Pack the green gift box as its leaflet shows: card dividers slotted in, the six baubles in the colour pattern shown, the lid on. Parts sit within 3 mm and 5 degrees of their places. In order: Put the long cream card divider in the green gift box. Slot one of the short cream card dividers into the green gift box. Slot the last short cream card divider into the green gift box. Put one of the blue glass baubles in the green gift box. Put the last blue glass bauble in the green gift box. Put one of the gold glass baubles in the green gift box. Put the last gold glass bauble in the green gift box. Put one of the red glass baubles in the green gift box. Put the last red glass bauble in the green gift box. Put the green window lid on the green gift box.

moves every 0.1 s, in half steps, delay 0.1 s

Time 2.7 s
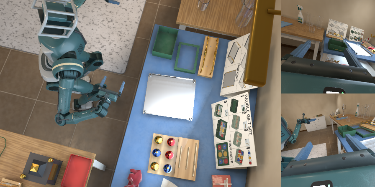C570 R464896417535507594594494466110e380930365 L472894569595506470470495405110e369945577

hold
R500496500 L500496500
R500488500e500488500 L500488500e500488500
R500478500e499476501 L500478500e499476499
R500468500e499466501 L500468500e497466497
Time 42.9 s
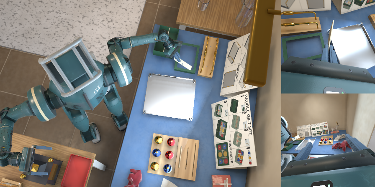C570 R391846290600507494494494400110e317880357 L565909460556573461443499418002e461878465

L447500596501476499500e459508478
L443500595501476499500e463508477
L440502592500476500500e463496485
L439500593501476501500e464488492
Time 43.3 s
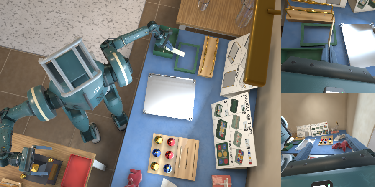C570 R391846290600507494494494400110e317880357 L553909481562573472459500409002e452878461

L437504589501476501500
L442512579500478500500
L462526553500486500500
L483538526500494500500
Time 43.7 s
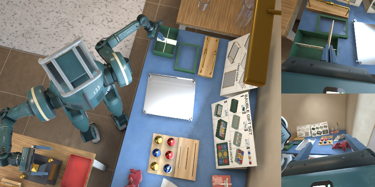C570 R391846290600507494494494400110e317880357 L541912497566573481473500404002e447876460

L494528508
L499510501
hold
hold
hold
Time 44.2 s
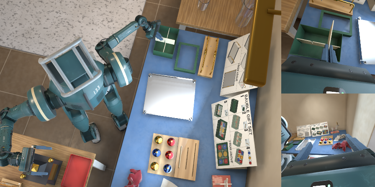C570 R391846290600507494494494400110e317880357 L540916498566573482474500403002e447877459

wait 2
L506512500500498500500
L511524501
L508528500
L503524500
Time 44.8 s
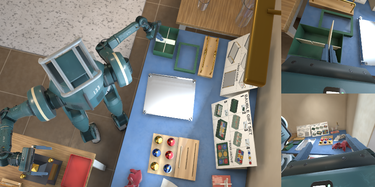C570 R391846290600507494494494400110e317880357 L542919498566573482475499403002e449879459

L500526500
L500532500e510514491
L500532500e510516491
L499530499
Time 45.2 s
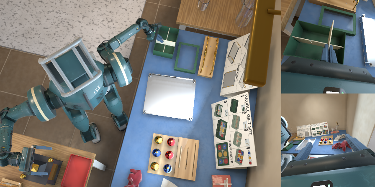C570 R391846290600507494494494400110e317880357 L542926498566573482475499403002e450881457

L499528499
L500528500
L500530500
L499536499
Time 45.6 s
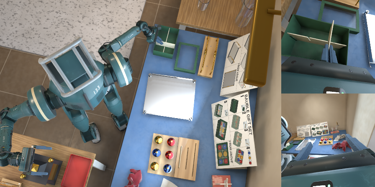C570 R391846290600507494494494400110e317880357 L542932498566573482475499403002e452883456

L500528500
L500518500
L500508500
L500502500
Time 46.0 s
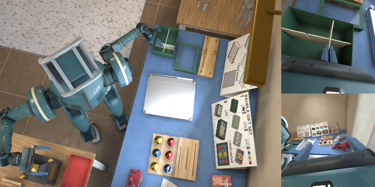C570 R391846290600507494494494400110e317880357 L542937498566573482475500403002e453884456

hold
hold
L500502500499500501518
hold
L501500501500500500500
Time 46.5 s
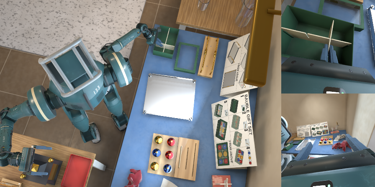C570 R391846290600507494494494400110e317880357 L542937498565574482475499403014e453884456

hold
L500500500
hold
L500484500
L500456500
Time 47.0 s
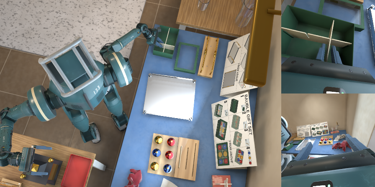C570 R391846290600507494494494400110e317880357 L542937498565573482475499403020e453884456

L505430493500502500500e485484508
L514414482500504500500
L530428462500510500500
L550462433500518500500
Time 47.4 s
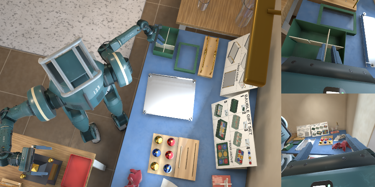C570 R391846290600507494494494400110e317880357 L544921496565574481473500404020e450880459

L564490413500524500506
L567498404499526499500e540518502
L562500404499526499500e543520499
L559500404500526500500e544516501
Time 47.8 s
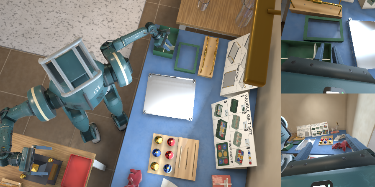C570 R391846290600507494494494400110e317880357 L557918477561573470456499410026e458883460

L556500401500526500500e545514502
L552500399500526500500e547514501
L546500396500526500500
L542500395500526500500
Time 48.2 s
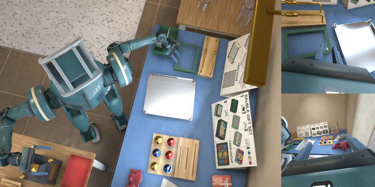C570 R391846290600507494494494400110e317880357 L569918455554574459440500420026e468886460

L538500396500526500500
L534500394497526500500e551514491
L528500391497526500500e552516486
L524498389500526500500e553514484
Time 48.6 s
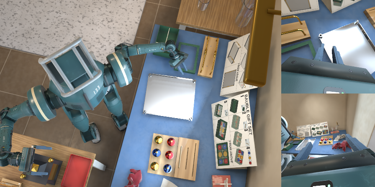C570 R391846290600507494494494400110e317880357 L577918432545573449425499434026e479888458

L521498389500524500500
L516500389500524500500
L511500390500526500500
L507500388500526500500
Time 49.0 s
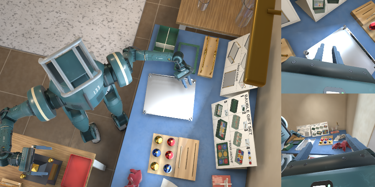C570 R391846290600507494494494400110e317880357 L581918408534573442414500449026e491890455

L503500387500524500500e554512467
L500498387499524499500e552512462
L496498388499524499500e552508462
L492500389499524501500e552506462
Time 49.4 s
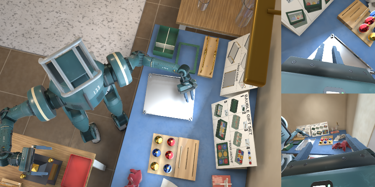C570 R391846290600507494494494400110e317880357 L581918383523573436406500466026e502892447

L487500390499524501500e550506457
L484500390500524500500e548504451
L482500390500522500500
L479498390500522500500
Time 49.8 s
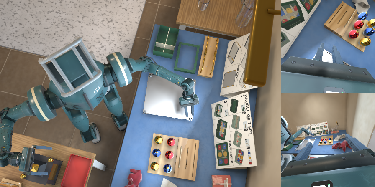C570 R391846290600507494494494400110e317880357 L579918359511573433401499483026e513893437

L476500393500522500500
L473500392499522499500
L470498392499522499500e529504428
L469498394499520501500e525502421
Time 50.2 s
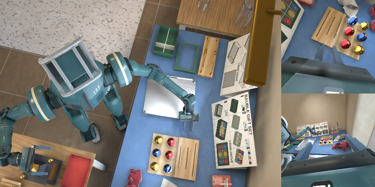C570 R391846290600507494494494400110e317880357 L573918335500573432400500500026e521893423

L467502395499520501500e521500419
L467506398500520500500e517496420
L473518419500516500500e508498434
L485534454500508500500
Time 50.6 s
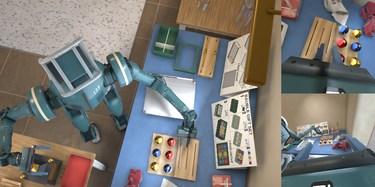C570 R391846290600507494494494400110e317880357 L567918315491573433401499513026e525893410

L492536483499504499500
hold
hold
hold
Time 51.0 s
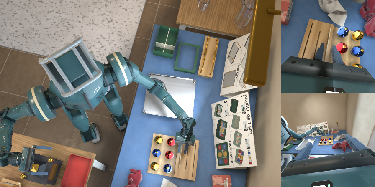C570 R391846290600507494494494400110e317880357 L565924309488573433402500517026e524893404

hold
hold
L501516499
L501532499501498501500
L500538500
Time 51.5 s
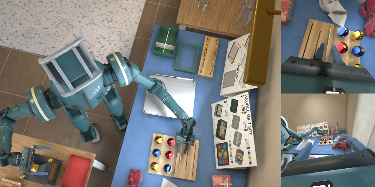C570 R391846290600507494494494400110e317880357 L565926309488573433401500517026e524893404

L500534500501498499500
L499532501
L500526500
L500516500
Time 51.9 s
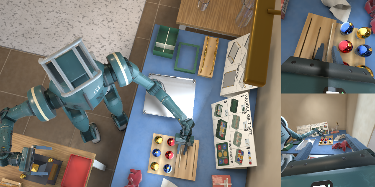C570 R391846290600507494494494400110e317880357 L565934309489574433401500516026e522894403

L500504500
hold
L501500501500500500474
hold
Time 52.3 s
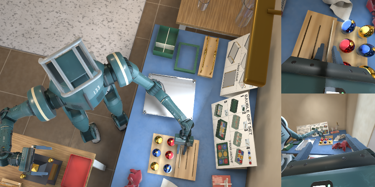C570 R391846290600507494494494400110e317880357 L565935309489574433401500516024e522894403

hold
hold
hold
hold
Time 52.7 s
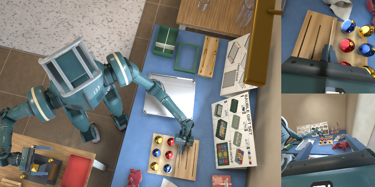C570 R391846290600507494494494400110e317880357 L565935309489574433401500516002e522894403

L500498500
L500488500
L500476500
L501466499e501498499
L501458499
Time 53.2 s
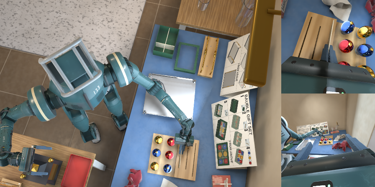C570 R391846290600507494494494400110e317880357 L565932309489574433401500516002e523894404

L499434499
L503414506
L510416532500494500500
L517434560499488501500e506496548
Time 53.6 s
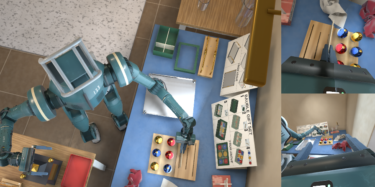C570 R391846290600507494494494400110e317880357 L565919309490574433401500516002e526892405

L522464588499484501500e490504566
L526490600500482500500e480504577
L529502606500482500500e473502578
L527502608500482500500e469502573
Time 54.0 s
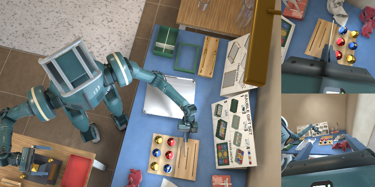C570 R391846290600507494494494400110e317880357 L570910327497573432400500504002e525892419

L524502607501480501500e465502569
L521502607501480501500e461500565
L521502607500480500500e457500560
L520502609500480500500e453500556
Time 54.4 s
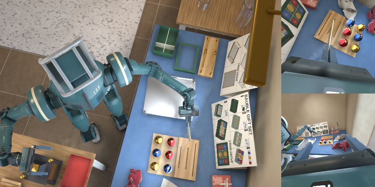C570 R391846290600507494494494400110e317880357 L576910353508574433401500488002e515892437

L517502611500478500500e451498550
L514502611500478500500e450498546
L513502610500478500500e450496540
L510502610500478500500e451496536
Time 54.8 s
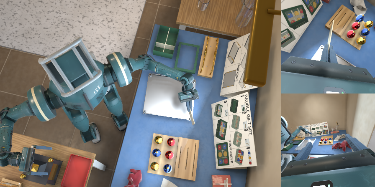C570 R391846290600507494494494400110e317880357 L579910377519573434404500473002e504892447

L506502611500478500500e452494533
L503502611501478501500e452494530
L501500609501478501500e453492526
L499500609501478499500
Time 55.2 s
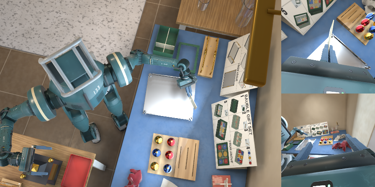C570 R391846290600507494494494400110e317880357 L580910401529573438410499457002e493890454

L494500610501478499500
L491502610500478500500
L489500610500476500500e457492515
L486500610500476500500e460492512
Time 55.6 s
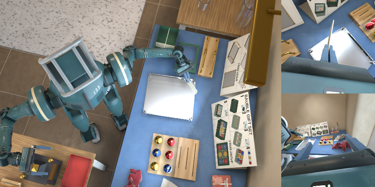C570 R391846290600507494494494400110e317880357 L579910424539573444418500443002e483888459

L483500610500478500500e463490512
L479500608500478500500e465488512
L476500608500476500500e464488511
L473502608501476501500e466486510
